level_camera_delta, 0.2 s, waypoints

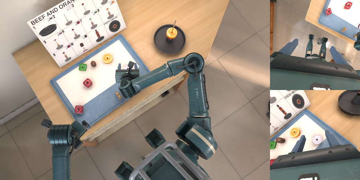R -34 1235 412, -2 67 74, 100 -1 3, 67. L -218 987 45, 0 100 0, 69 0 73, 110. Base. Camera 2153, 0 97 23, 100 0 0

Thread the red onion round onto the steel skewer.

R500521503500500500494 B500500500
